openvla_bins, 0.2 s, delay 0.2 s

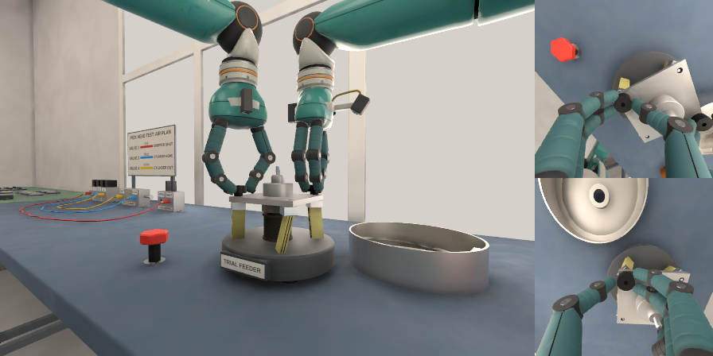R 79 6 395, 1 100 2, -47 3 -88, 23, tips 0 -20 145, 12 21 147, -12 19 146. L -43 9 368, 0 100 2, 91 -1 41, 17, tips 0 18 145, 12 -16 146, -12 -16 146. Base. Camera 143, 0 -100 -2

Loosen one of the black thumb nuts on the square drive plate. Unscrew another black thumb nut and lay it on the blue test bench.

128 129 127 128 217 132 49 128 128 128 128 128 128 128 128 128 127 128 128 128 38 126 4 128 128 128 128 128 128 128 128 128 128 128 128
